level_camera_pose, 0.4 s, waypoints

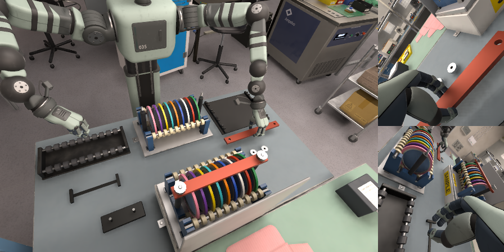R -315 555 398, 0 100 0, 99 0 -15, 13, tips 13 26 104, 20 51 105, 5 52 105, -9 33 55. L 353 686 547, 1 100 1, -41 -1 91, 27, tips 13 -17 104, 20 -56 105, 6 -56 105, -8 -34 50. Base. Camera 734, 7 77 63, 100 -9 0
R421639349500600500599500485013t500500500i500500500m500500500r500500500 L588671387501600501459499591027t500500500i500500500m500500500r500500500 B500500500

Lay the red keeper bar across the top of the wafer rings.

R421639349500600501599500486012r500500498 L566655388501600501459499591013t501494499i500503499m500503499r500499499
